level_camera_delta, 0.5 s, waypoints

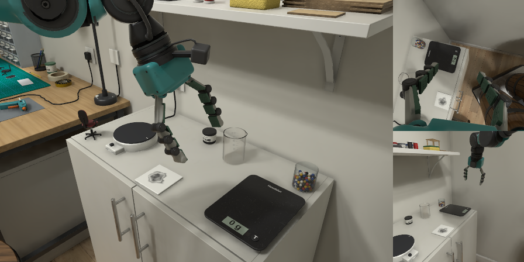R 2 271 467, 41 91 -5, -62 24 -75, 96. Camera 540, 0 48 88, 100 1 0

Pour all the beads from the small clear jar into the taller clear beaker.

R594568583483454472500
